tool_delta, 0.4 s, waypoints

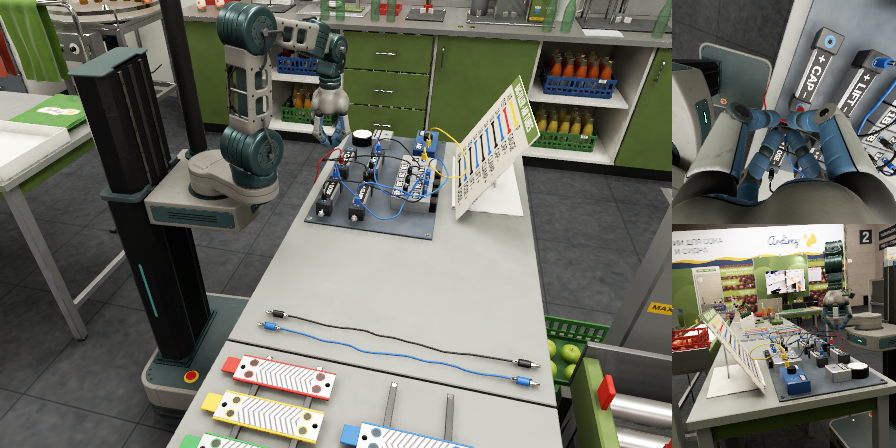R -20 599 1243, -1 100 0, 77 1 -64, 20, tips 0 -20 156, 18 0 155, 0 18 155, -18 0 155. Base. Camera 1584, 0 59 81, 100 1 0

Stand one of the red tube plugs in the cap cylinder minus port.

R499501507499501503508t500497501i506500502m500505502r494500502 B500500500
